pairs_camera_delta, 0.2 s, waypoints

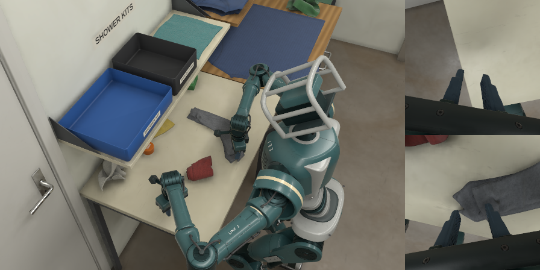R 144 72 1827, 0 57 82, -17 -81 56, 43. L -111 277 1567, -4 60 80, 76 -50 41, 30. Base. Camera 2255, -1 -65 -76

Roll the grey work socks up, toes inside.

R: position x=-7 y=+7 z=+4 rotation rx=+2.0 ry=-0.6 rz=+0.5 grip=+10 | L: position x=+0 y=+0 z=+0 | base forward=+0 left=+0 turn_left=+0.0
